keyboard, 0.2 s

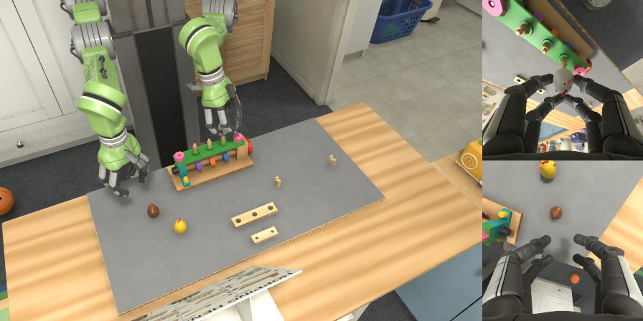R -264 739 579, 0 100 0, -63 0 -78, 34, tips 18 -25 147, 18 25 147, -18 25 147, -18 -24 146. L -18 695 732, 25 96 -11, 43 -1 90, 27, tips 18 22 147, 18 -20 146, -18 -4 147, -18 8 146. Base. Camera 869, 2 75 66, 100 -2 0

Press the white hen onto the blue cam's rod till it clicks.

R> x1 L> a3 f2 w2 e3 x15
